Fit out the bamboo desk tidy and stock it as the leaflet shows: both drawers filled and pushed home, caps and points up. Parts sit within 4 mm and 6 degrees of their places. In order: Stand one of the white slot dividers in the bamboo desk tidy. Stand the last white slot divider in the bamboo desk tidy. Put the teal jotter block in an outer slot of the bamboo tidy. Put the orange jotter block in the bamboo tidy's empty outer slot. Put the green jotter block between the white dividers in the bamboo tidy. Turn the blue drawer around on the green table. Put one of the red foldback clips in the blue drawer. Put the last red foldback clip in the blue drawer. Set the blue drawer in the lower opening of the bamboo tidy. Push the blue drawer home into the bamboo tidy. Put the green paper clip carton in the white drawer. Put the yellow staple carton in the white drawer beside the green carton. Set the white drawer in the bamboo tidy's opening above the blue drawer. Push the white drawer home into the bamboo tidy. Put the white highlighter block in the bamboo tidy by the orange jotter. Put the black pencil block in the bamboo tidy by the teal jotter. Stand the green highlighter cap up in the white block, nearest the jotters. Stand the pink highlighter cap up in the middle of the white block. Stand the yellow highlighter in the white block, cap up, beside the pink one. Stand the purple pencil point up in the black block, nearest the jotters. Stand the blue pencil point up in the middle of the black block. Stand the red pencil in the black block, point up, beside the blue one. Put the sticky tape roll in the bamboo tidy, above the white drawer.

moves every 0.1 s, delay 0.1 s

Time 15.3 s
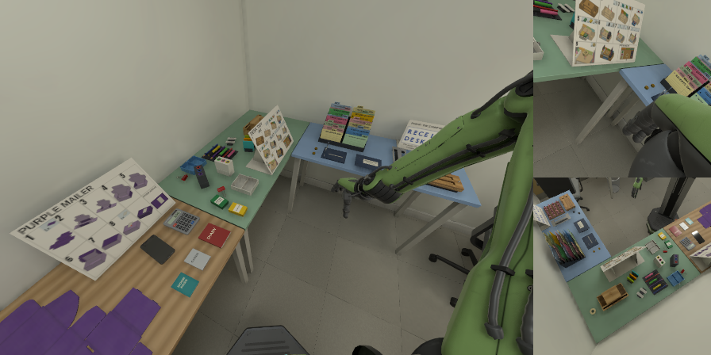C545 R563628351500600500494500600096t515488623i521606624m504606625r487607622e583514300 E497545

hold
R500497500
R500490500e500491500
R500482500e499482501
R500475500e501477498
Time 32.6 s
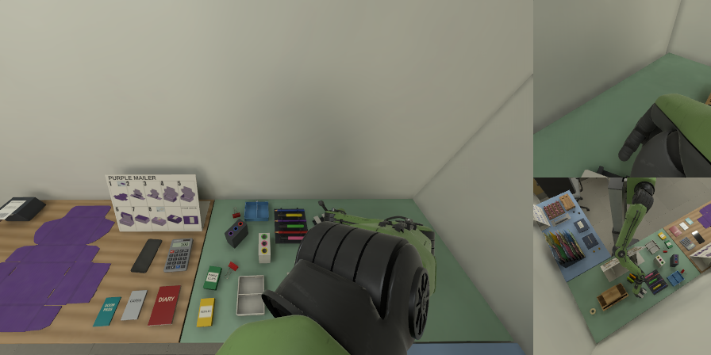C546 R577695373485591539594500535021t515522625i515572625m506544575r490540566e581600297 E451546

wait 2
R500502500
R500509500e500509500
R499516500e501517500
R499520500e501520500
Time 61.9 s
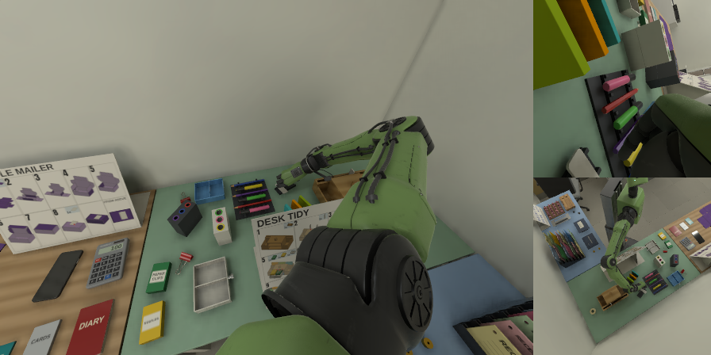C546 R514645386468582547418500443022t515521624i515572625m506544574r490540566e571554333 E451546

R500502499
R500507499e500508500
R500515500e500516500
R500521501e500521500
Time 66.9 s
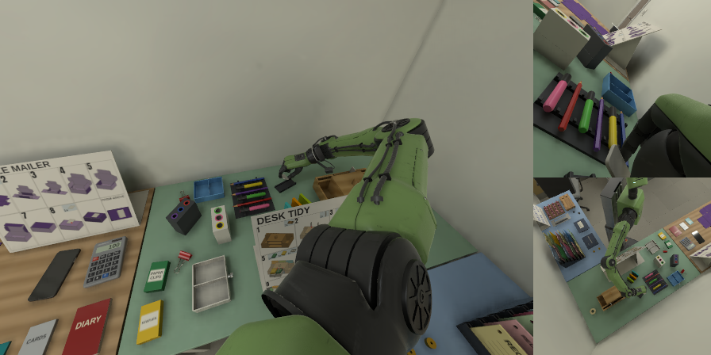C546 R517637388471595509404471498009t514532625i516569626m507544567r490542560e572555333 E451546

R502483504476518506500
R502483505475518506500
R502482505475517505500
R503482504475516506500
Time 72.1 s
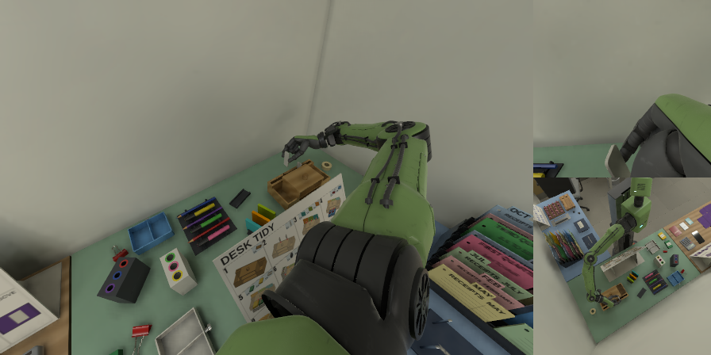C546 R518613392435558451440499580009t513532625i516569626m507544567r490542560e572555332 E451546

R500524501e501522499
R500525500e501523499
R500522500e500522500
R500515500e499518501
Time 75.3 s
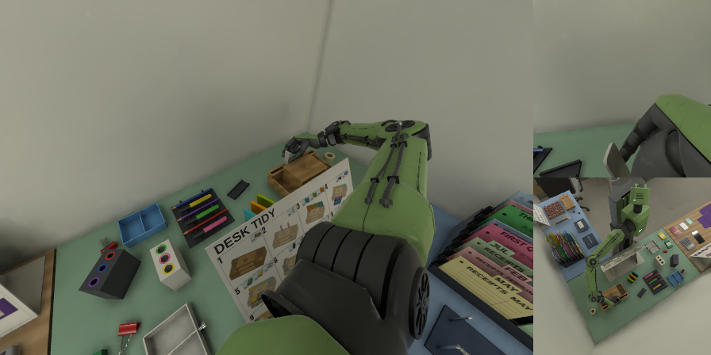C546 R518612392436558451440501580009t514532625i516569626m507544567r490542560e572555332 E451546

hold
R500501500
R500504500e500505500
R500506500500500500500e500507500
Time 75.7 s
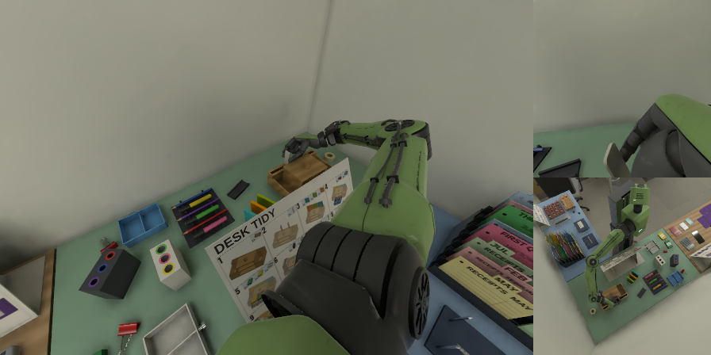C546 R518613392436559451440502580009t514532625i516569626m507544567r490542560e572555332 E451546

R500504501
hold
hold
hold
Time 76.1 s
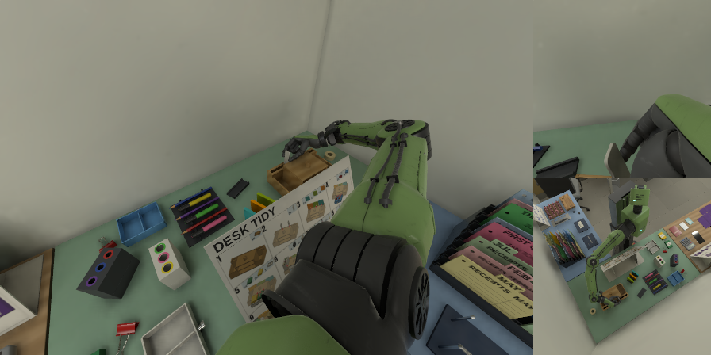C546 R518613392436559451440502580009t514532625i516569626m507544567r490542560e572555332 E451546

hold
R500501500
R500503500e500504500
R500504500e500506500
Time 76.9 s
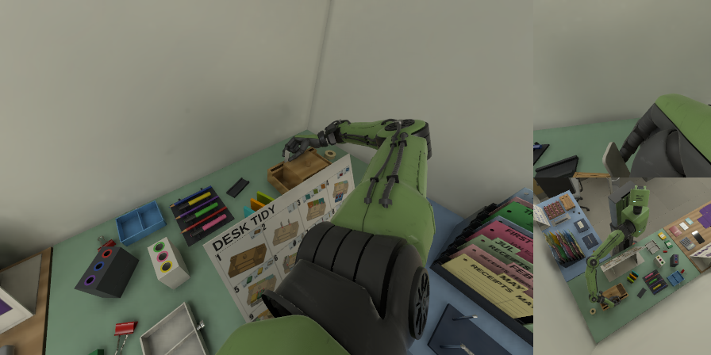C546 R518612392436559451440502580009t515532625i516569626m507544567r490542560e572555333 E451546

Rt497508497i501492498m500500499r500500499
Rt498507498i501493498
Rt499503499i500498499
Rt500499500i499501500m500500501r500500501
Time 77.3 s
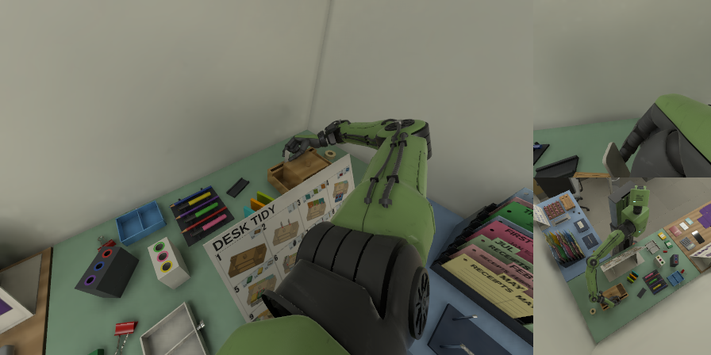C546 R518612392436559451440502580009t515532625i516568625m507544566r490542559e572555333 E451546

Rt500498500i500502500m500500501r500500501
Rt500496500i500503500
Rt499495500i500504500
Rt499489500i500504500m500500503r500499503
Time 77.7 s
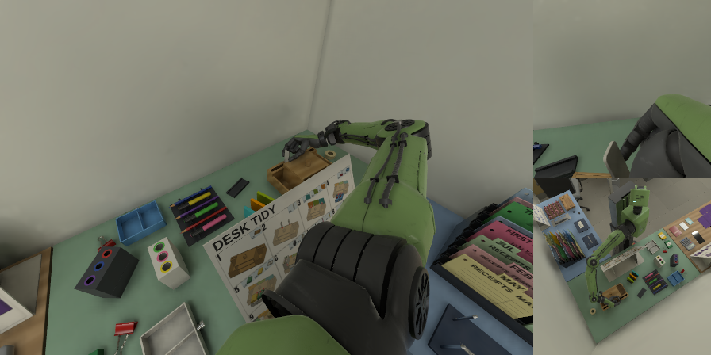C546 R518612392436559451440502580012t516531624i516571625m507544567r490542560e572555332 E451546

R500500500t498489500i500501500m500500505r500499504
Rt498490500i500497500m500500505r500499505
Rt498494500m500500504
Rt498496500r500500502
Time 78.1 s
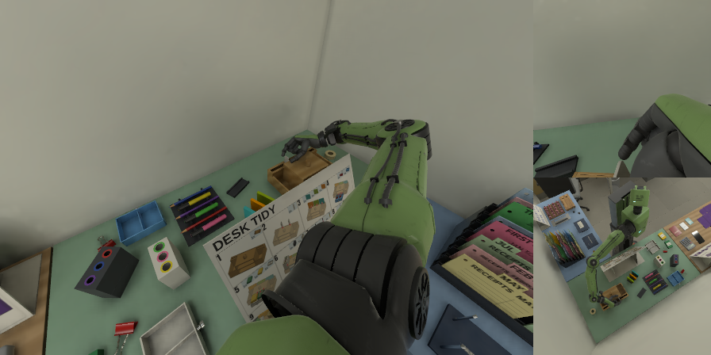C546 R518612392436559451440502580022t516521624i515572625m507544572r490540564e572555332 E451546

hold
Rt498499500
hold
Rt497501500
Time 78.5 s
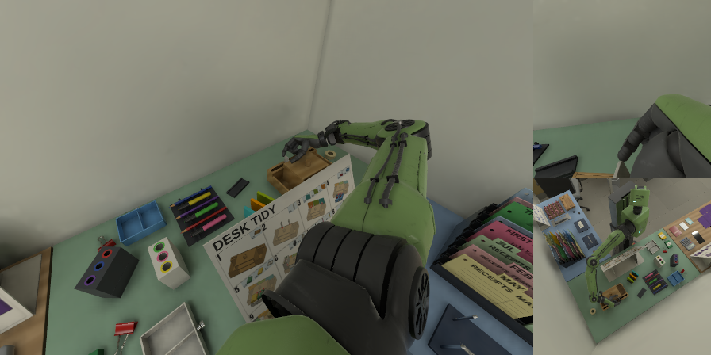C546 R518612392436559451440502580023t515520624i515571625m507544574r490540566e572555333 E451546

hold
Rt497502500
Rt497502500
Rt497503500
hold
Rt497504500
R500497500e500497500
R499490500t497504500e500490500
R499482500t500501500e500483500
R500475499t502499500e500479500
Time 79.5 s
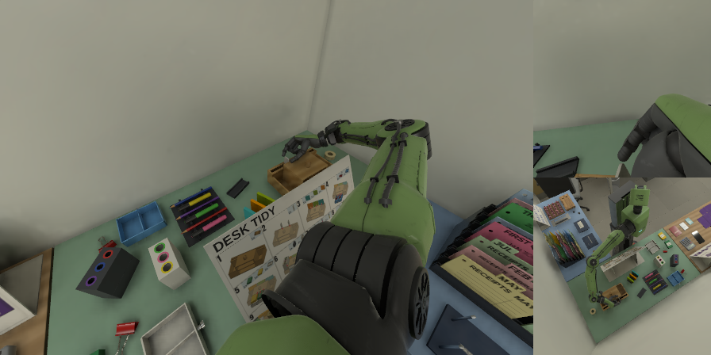C546 R518612392436559450440502580018t513524625i515571625m507544574r490540566e572555332 E451546

R500472499e499477501
R500475499e500477500
R500477499e500478500
R500478498e500479500
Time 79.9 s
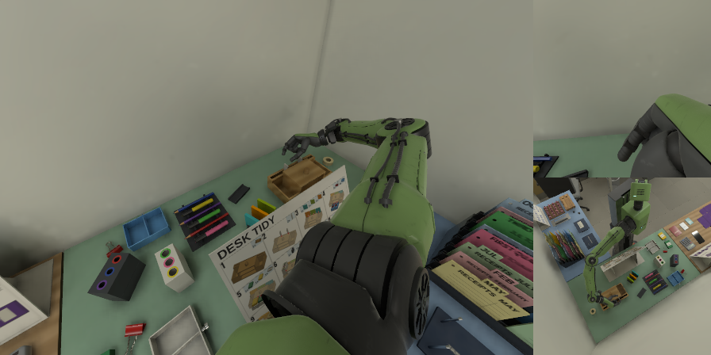C546 R518611392436558450439502580019t515523625i515571625m507544574r490540566e571554333 E451546

R500477498e500479500
R499480498e501480499
R499487499e501484499
R500495499e501493499
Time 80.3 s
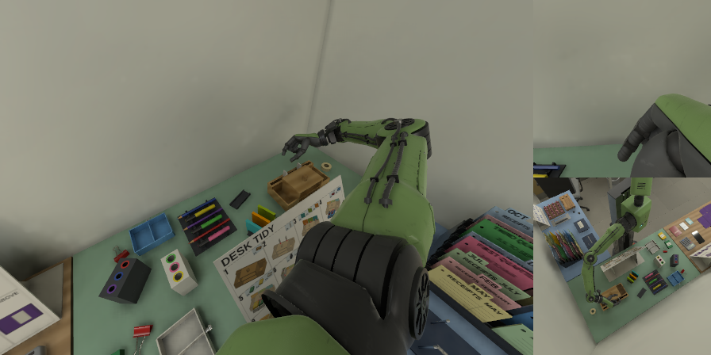C546 R518611392436558450439502580019t515523625i515571625m507544574r490540566e571555333 E451546

hold
hold
hold
hold
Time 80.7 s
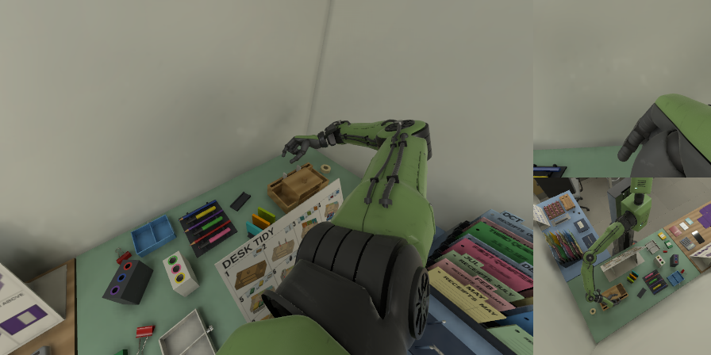C546 R518613392436559450440502580019t515523625i515571625m507544574r490540566e572555332 E451546

hold
Rt500495501i500506501m499500506
Rt500484502i501516502m498506525
Rt500473500i503527500m498530545
Rt501471498i506525499m498550543
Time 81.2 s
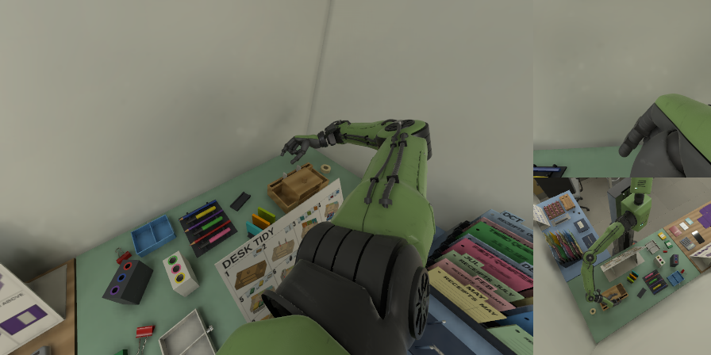C546 R518612392436559451440502580035t514513626i516582627m507545590r490540566e572555332 E451546

Rt501479496i506519497m500554526
Ri505510498m503536508
Rt500496499i503504499m502518500
hold
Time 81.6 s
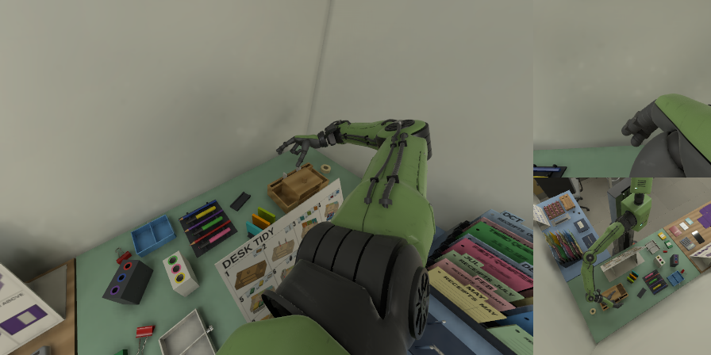C546 R518612392436559451440502580096t515488623i523605624m505602626r490540566e572555332 E451546

hold
B494500500
B484500500
B478500500
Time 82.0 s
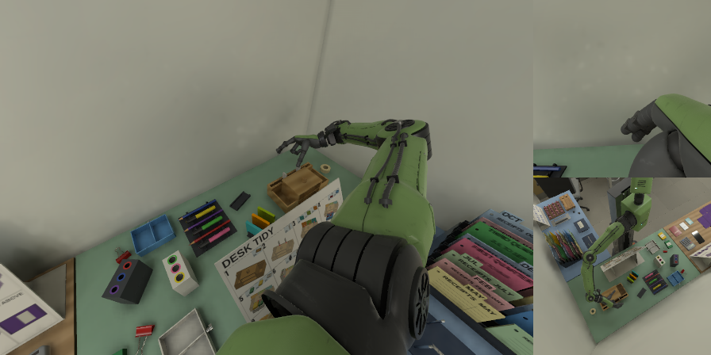C546 R518613391436559450440502580096t515488623i524606624m506606625r490540566e572555332 E451546

B483500500
hold
hold
hold
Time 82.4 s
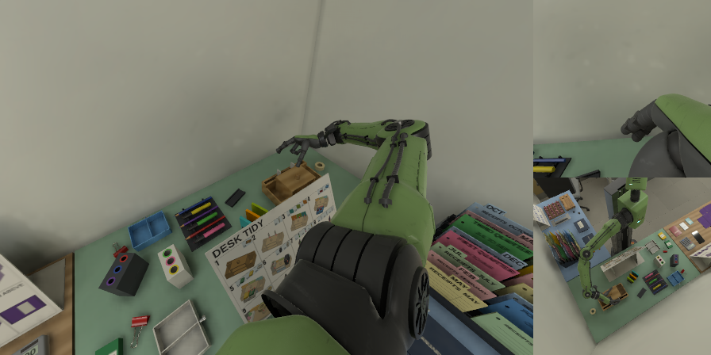C546 R518612392436559451440501580096t515488623i524606624m506606625r490540566e571555333 E451546

hold
hold
hold
hold
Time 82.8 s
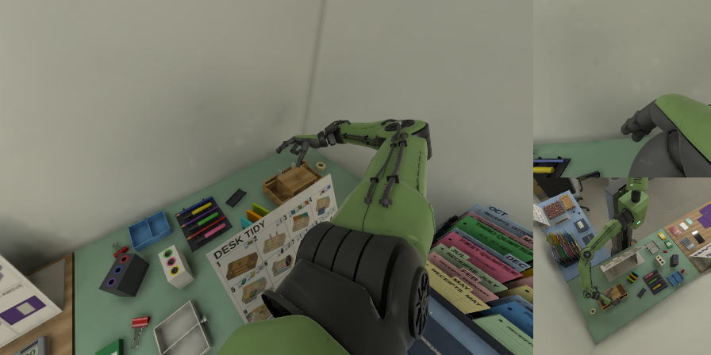C546 R518612392436559451440501580096t515488623i524606624m506606625r490540566e571555333 E451546

hold
hold
hold
R491499497505495498500t500508501i500492501m500491500
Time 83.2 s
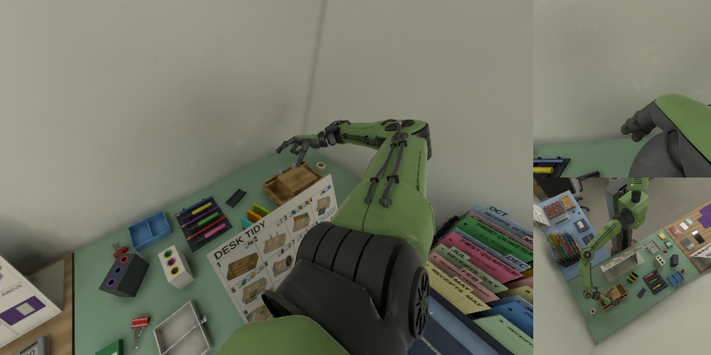C546 R518612392436559451440502580096t515488623i524606624m506606625r490540566e572555332 E451546

R481499494511489495500t500511501i500488501m500487500
R471499488516482493500t500513501i500487500m500487500
R465500483520476492500t500512500i500489500m501488500
R464503479522473492500t500512500i500488500m501488500
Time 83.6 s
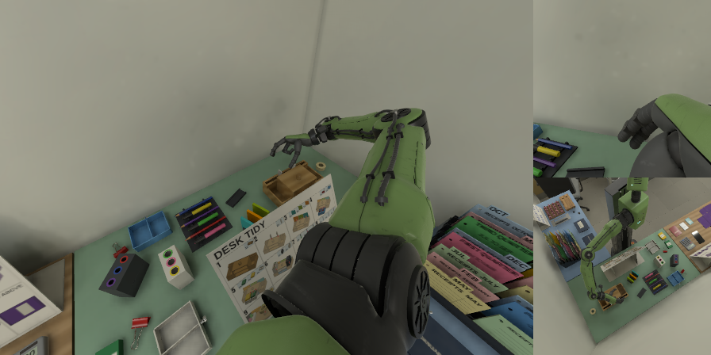C546 R509613388451572451424493565078t515500624i524592625m506593625r490540566e569550335 E451546

R465505476521472493500t500513500i500488500m500488500
R467508473520472494500t500513500i500489500m500488500
R469510471519471495500t500511500i500488500m500488500
R471511467518470496500t500510500i500488500m500488500
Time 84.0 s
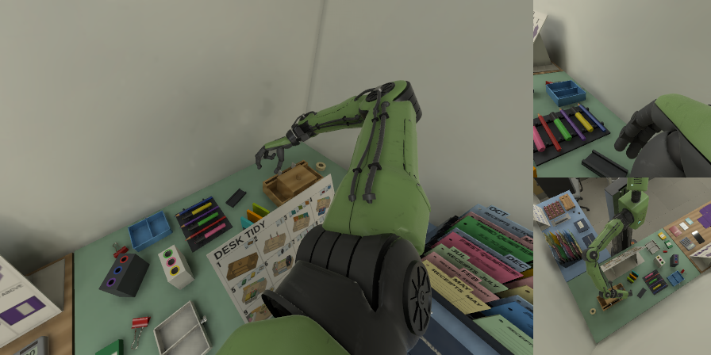C546 R495617377479590462404487524048t515515624i524578625m506578625r490540566e559539340 E451546

R474512465516469497500t500509500i500495500m500490500
R478514462515468498500t500508500i500494500m500495500
R480515460514468499500t500503500i500497500m500497500
R483516458512468500500t500499500i500499500m500499500
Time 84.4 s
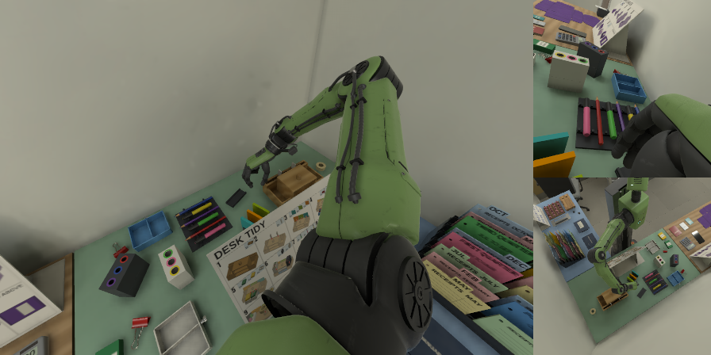C546 R485623362497598480404492474027t515526624i524568626m506567625r490540566e547530343 E451546

R487516456511467501500t500505499i500497499m500496499r500500499
R491515453509466502500t500502500i500499500m500499500r500500501
R494514454507467502500t500505499i500497499m500499499r500499500
R498511463505474502500t500499500i500501500m500502500r500500501
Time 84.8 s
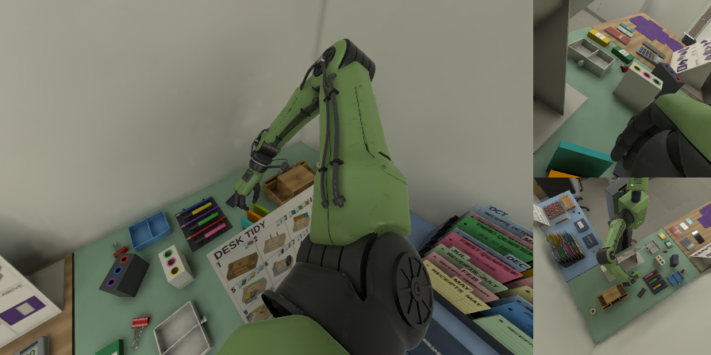C546 R481629346502600494425498434022t515528624i524566625m506565625r490540565e532524345 E451546

R500507476503483502500
R501503488501492501500m500501501
hold
hold
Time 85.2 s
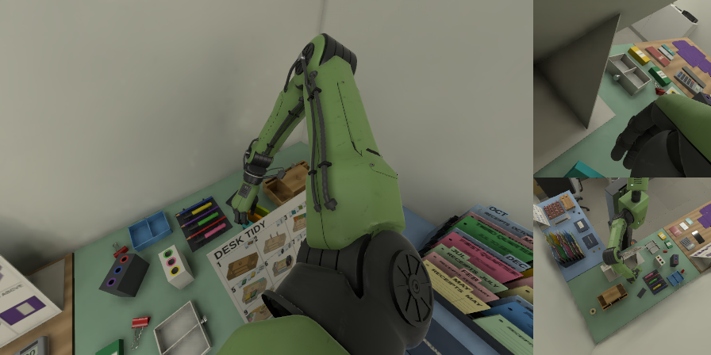C546 R480633334501600500446501416024t515527624i524566625m506567625r490540566e523522345 E451546

hold
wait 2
R500502500
R500508500e501509500
R500516500e500516500
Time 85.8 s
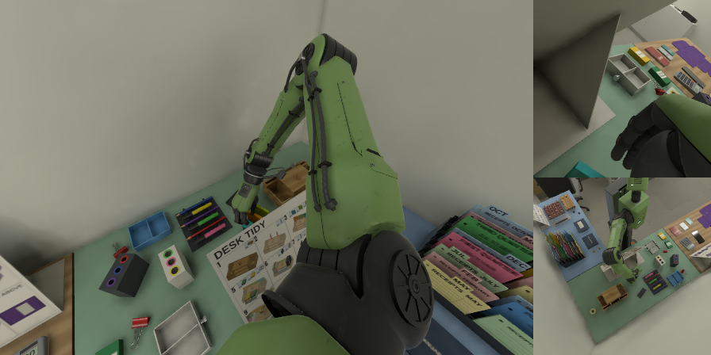C546 R480633334501600500446500416024t515527624i524566625m506566625r490540566e523522345 E451546

R499521500e500520500
R499520500e500521500
R499514500e500515500
hold
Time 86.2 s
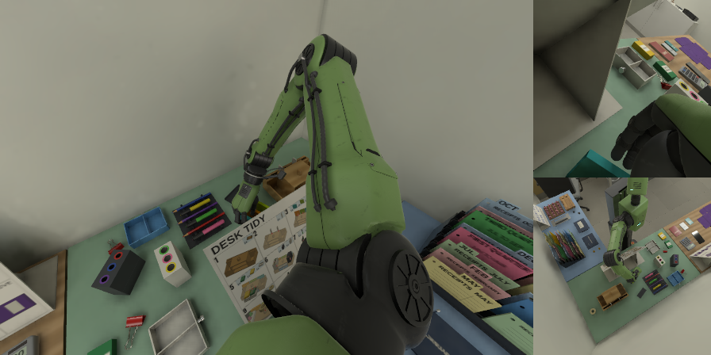C546 R480633334501600500446500416024t515527624i524566625m506566625r490540566e523522345 E451546

hold
hold
hold
Rm500499500
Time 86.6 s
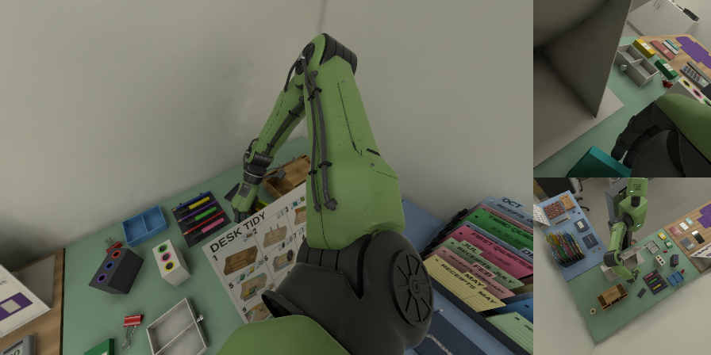C546 R480633334501600500446500416024t515527624i524566625m506566625r490540566e523522345 E451546

Rt500504500i500496500m500495500
hold
Rm500495500
Rt500503500i500496500m500495500
Rt500503500i500496500m500495500
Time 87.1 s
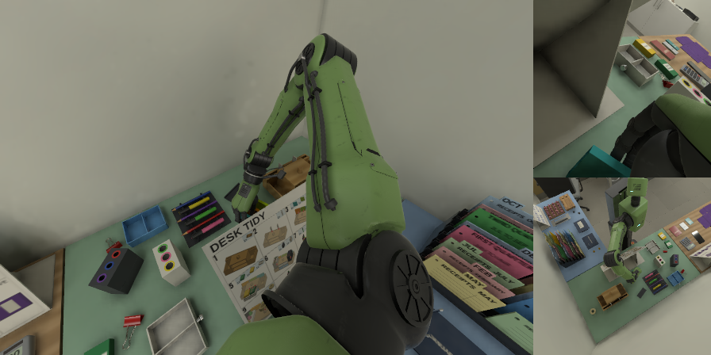C546 R480633334501600500446500416016t515531624i524563625m506562625r490540566e523522345 E451546

Rt500503500i500496500m500495500
Rt500503500i500496500m500495500
Rt500504500i500496500
Rt500499500i500496500m500500499
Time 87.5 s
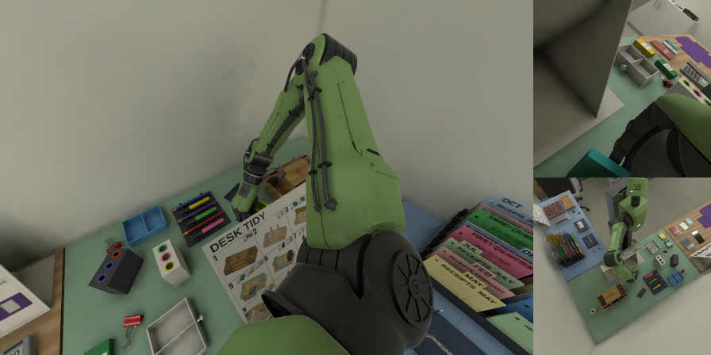C546 R480633334501600500446500416009t515533624i524558625m507556626r490540566e523522345 E451546

Ri500496500
Rt500503499i500500499m500497499
Rt500510498i499499499m499494499r500500499
Rt501516495i499497498m499492497r500500497
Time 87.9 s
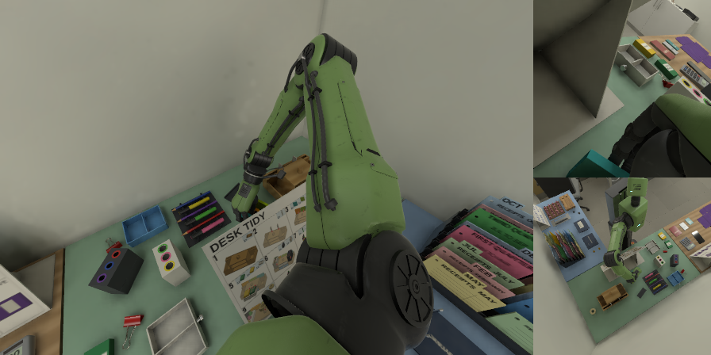C546 R480633334501600500446500416008t515532624i524555625m507556625r490540566e523522345 E451546

Rt501516495i499494498m499492496
Rm500491496r500500497
Rt501514496r500500497
hold
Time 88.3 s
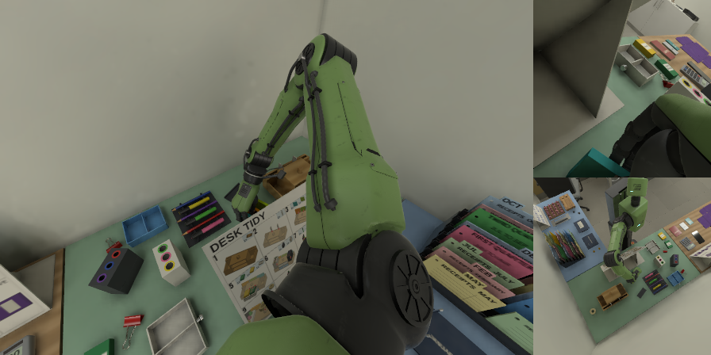C546 R480633334501600500446500416005t515535624i524556625m507555626r490540563e523522345 E451546

Rr500500497
hold
R500498500t501514495r500501497
R500491500e500491500
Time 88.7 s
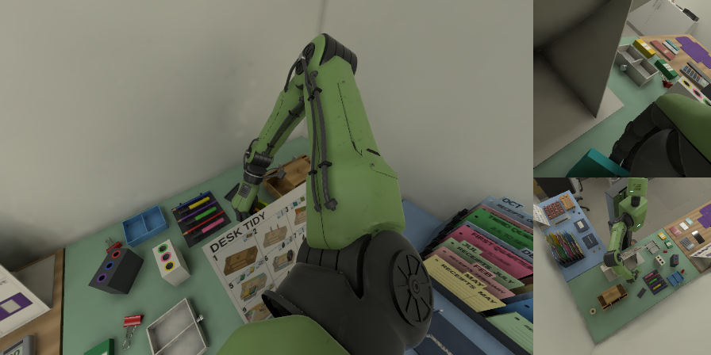C546 R480633334501600500446500416005t515535624i524556625m507555626r490540560e523522345 E451546

R500482499e500483500
R500476499m498491495r500501498e501478500
R501474500e501477500
R501476500e501478500
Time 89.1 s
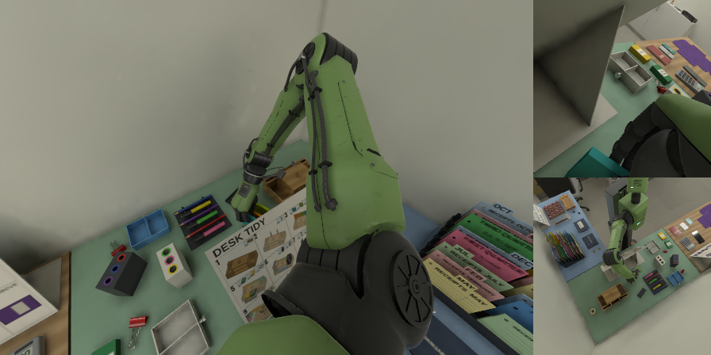C546 R480632334501600500446500416005t516535624i524556625m507555626r490542557e523522345 E451546

R501481500e500480500
R501490499
hold
hold
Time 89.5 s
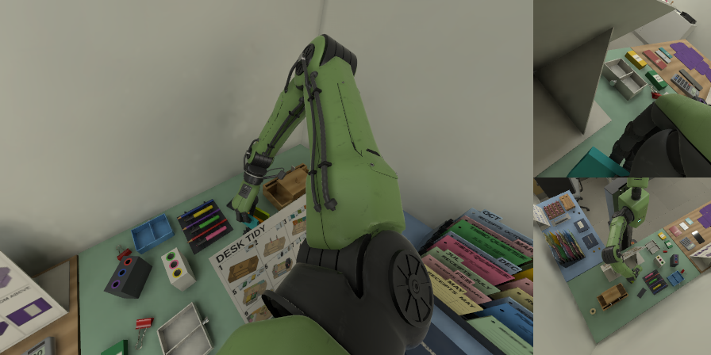C546 R480633334501600500446500416005t516535624i524556625m506555625r490542556e523522345 E451546

hold
hold
R499498501
R494490506500502500500
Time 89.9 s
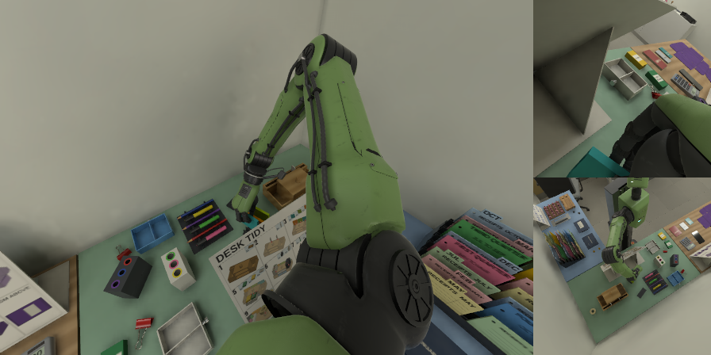C546 R480633334501600500446500416005t516535624i524556625m506555625r490542556e523522345 E451546

R489480513500506500500
R484468521500511500500
R482460528500515500500
R483457533500518500500
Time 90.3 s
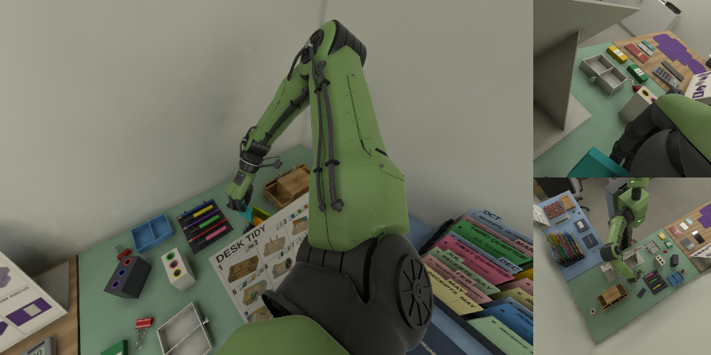C546 R475622341501600500436501423005t516535624i524556625m506555625r490542556e525518343 E451546

R486460537500520500500
R489466540500523500500
R493473543500525500500
R497481544500525500500
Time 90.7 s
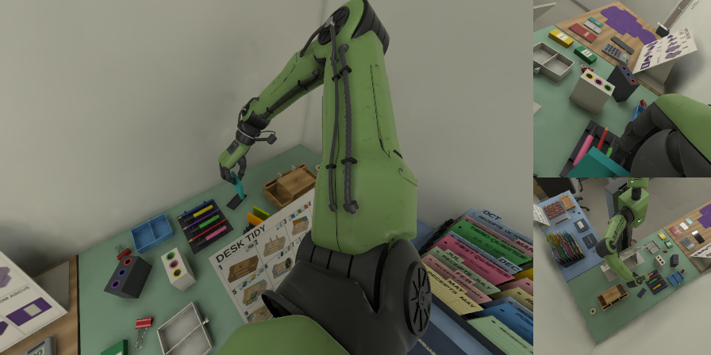C546 R469608356501600500418501443005t516535624i524556625m506555625r490542556e530511340 E451546

R501488544500525500500
R504494545500525500500
R507499545500525500500
R512505544500525500500
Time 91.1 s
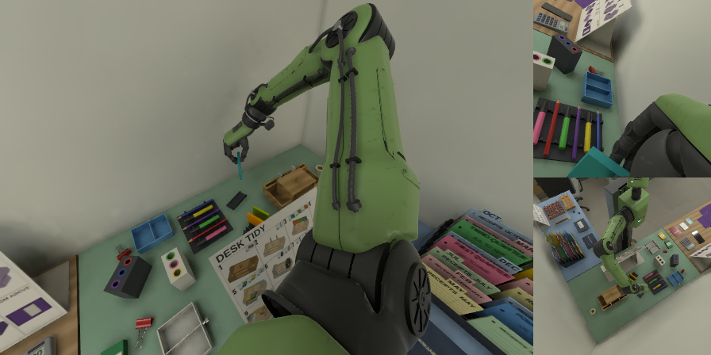C546 R470601378501600499401501484005t516535624i524556625m506555625r490542556e533513340 E451546

R516508544500526500500
R520511543501526500500
R525515541501525500500
R530518540501525500500
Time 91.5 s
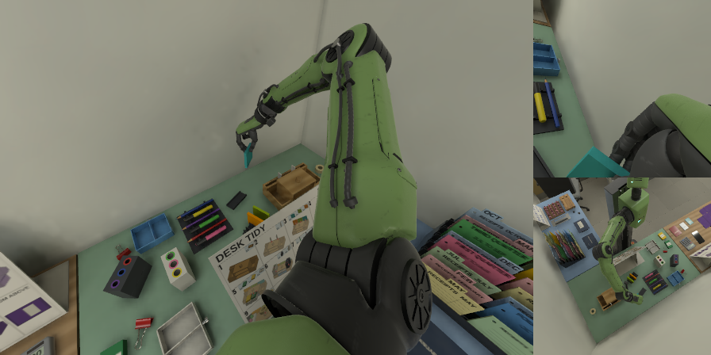C546 R477604394500600498402500518005t516535624i524556625m506555625r490542556e535519342 E451546

R534521538500525499500
R538523535500524499500
R539522531501523499500
R531517522501518499500t500513496m500490495r500501499
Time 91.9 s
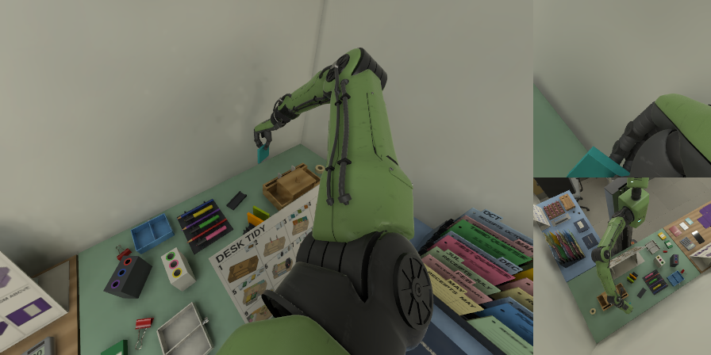C546 R494614413499600498418501557005t516535624i524556625m506555625r490542556e538527345 E451546

R521511513501511499500
R510505506501505499500
R502502502
hold
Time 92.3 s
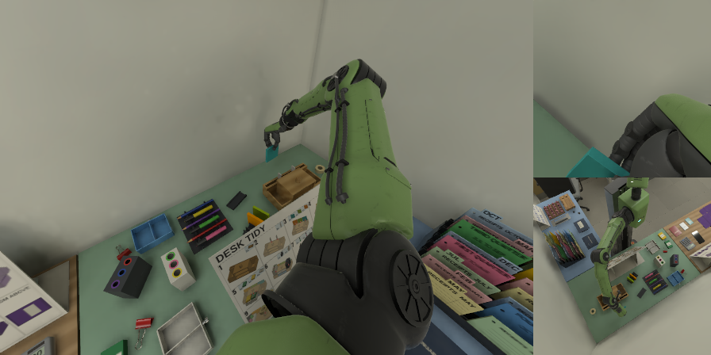C546 R502618418500600499427501568005t516535624i524555625m507554625r490543555e540531345 E451546

hold
hold
hold
B500500495
B500500481
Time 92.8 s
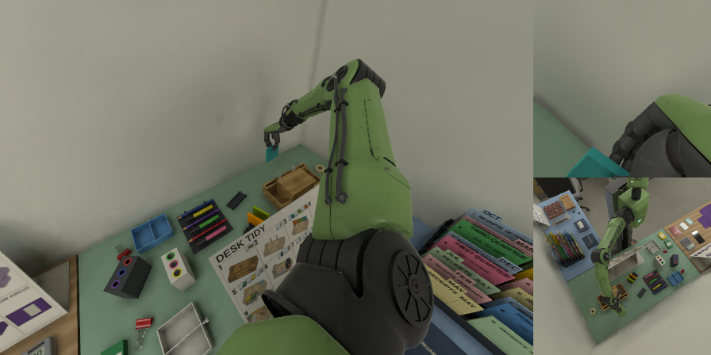C546 R502619418500600499427501568005t516535624i524555625m507554625r490543555e540532346 E451546

R501499500 B500500462
R503499500 B500500450
B500500450
B500500460
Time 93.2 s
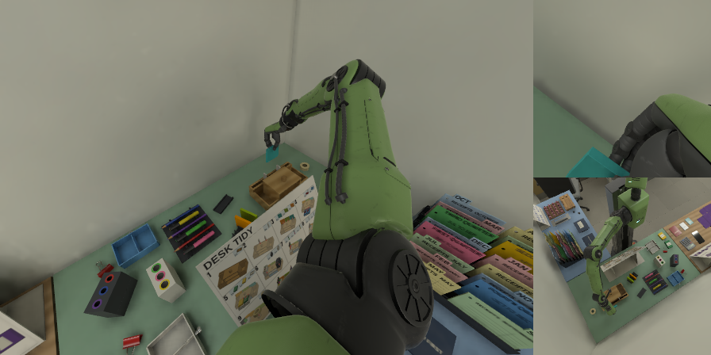C546 R502619418500600499427501568005t516535624i524555625m507554625r490543555e538532346 E451546

B500500477
hold
R497500500
hold
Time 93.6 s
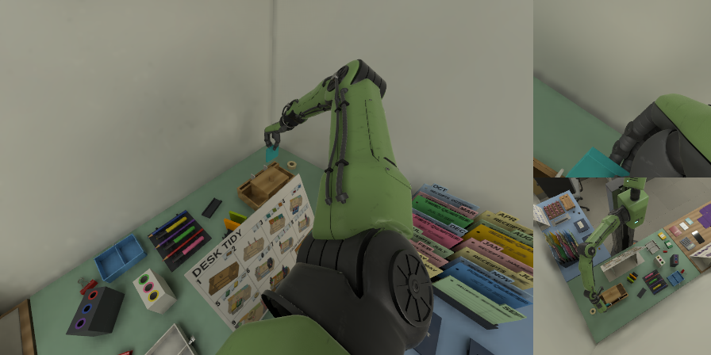C546 R502619418500600499427501568005t516535624i524555625m507554625r490543555e541532345 E451546

hold
hold
R499498500499498498500
R497497500499496497500
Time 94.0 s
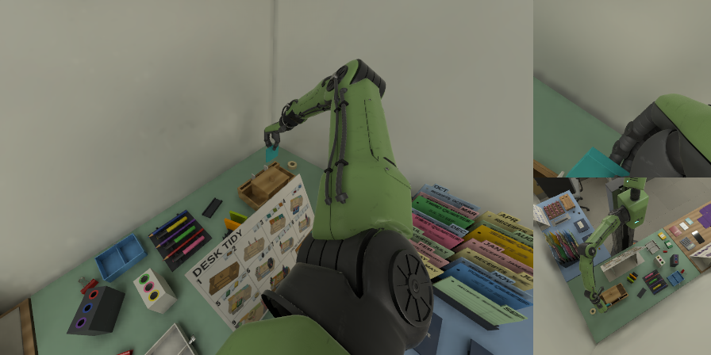C546 R502619418500600499427501568005t516535624i524555625m507554625r490543555e540532346 E451546

hold
R499499500500499499500
hold
hold
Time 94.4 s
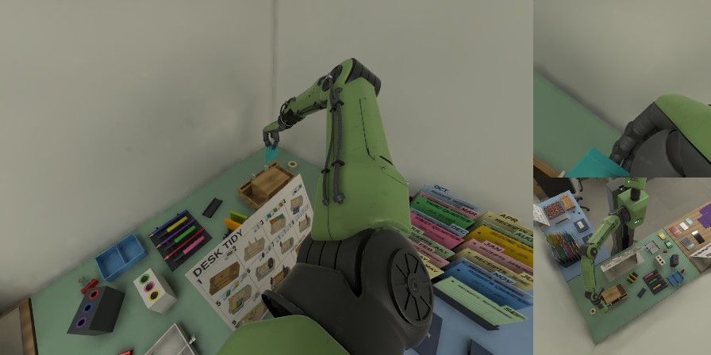C546 R501618418503600498424504565005t516535624i524555625m507554625r490543555e538531346 E451546

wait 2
R500502500
R500509500e500509500
R500517500e500518500
R500522500i499496498m498490494e500522500
